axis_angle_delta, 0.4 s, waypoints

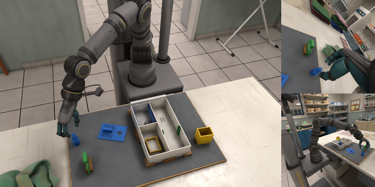R 397 -354 965, 0 0 -100, 72 -69 -1, 33, tips 13 17 105, 18 62 106, 4 62 105. Base. Camera 878 -263 1592, -66 21 -72, 29 96 1

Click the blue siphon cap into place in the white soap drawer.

position: 0.1 -0.2 -0.8; rotation: -0.13 0.00 -0.99 1.1; gripper: 3.1; thumb: 0.0 0.2 0.0; index: 0.0 -0.2 0.0; middle: 0.0 -0.2 0.0
base: -0.1 0.0 0.0
